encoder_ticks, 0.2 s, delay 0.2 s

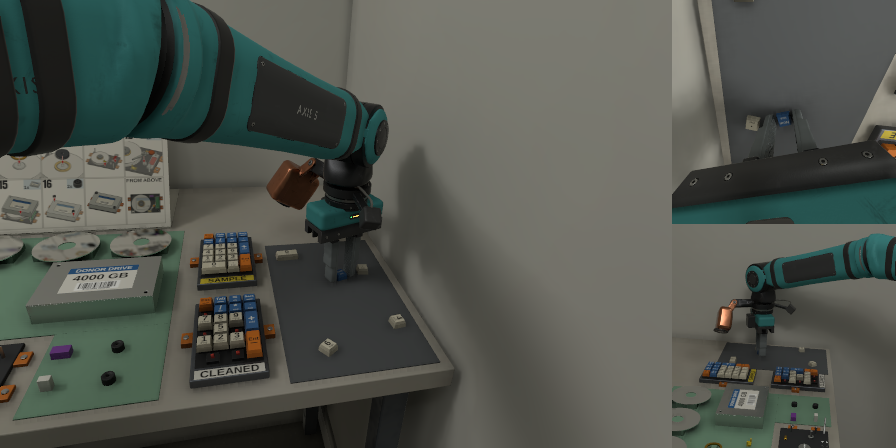R joints -11 9 99 0 72 -60, 731 124 14, 0 0 -100, -94 33 0, 25. Camera 255 -191 379, 74 51 -45, 60 -80 7
1928,2156,3169,2046,2865,1367,25

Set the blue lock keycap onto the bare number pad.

1930,2154,3168,2050,2863,1364,0
